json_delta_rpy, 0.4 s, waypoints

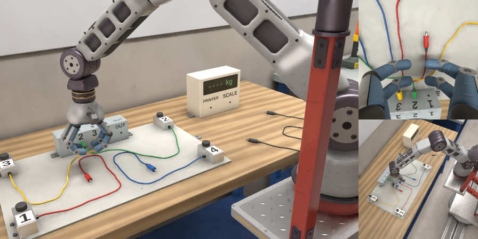R 747 412 947, 0 6 -100, 2 100 6, 22, tips 18 -19 131, 18 19 131, -18 19 131, -18 -19 131. Camera -97 641 1398, 78 -49 -40, -55 -84 -3

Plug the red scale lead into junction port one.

{"arm": {"position": {"x": -23.2, "y": 26.9, "z": -27.0}, "rotation": {"roll": -3.6, "pitch": -0.2, "yaw": 0.7}, "thumb": {"thumb_x": 0.2, "thumb_y": -0.8, "thumb_z": -0.5}, "index": {"index_x": 0.0, "index_y": 0.3, "index_z": -0.1}, "middle": {"middle_x": 0.0, "middle_y": 0.8, "middle_z": -0.7}, "ring": {"ring_x": 0.0, "ring_y": 0.3, "ring_z": -0.1}}}
